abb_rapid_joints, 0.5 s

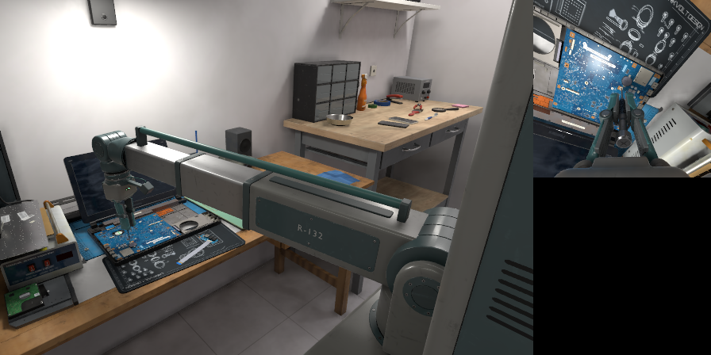R joints -13 92 163 163 -1 -94 -15, 807 164 85, -4 -3 -100, -47 88 -1, 10. Torso joints 543. Base. Camera -76 458 576, 67 -63 -38, -68 -73 1
MoveAbsJ [-12.6,92.1,162.9,163.0,-1.0,-94.5,-15.4], vmax, fine, tool0;
g_MoveTo 9.5;
Set_torso [543.2];
Set_base [0.0,0.0,0.0];

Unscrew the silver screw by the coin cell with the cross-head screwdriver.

MoveAbsJ [-12.8,91.5,162.1,162.3,-1.7,-94.4,-47.1], vmax, fine, tool0;
g_MoveTo 0.3;
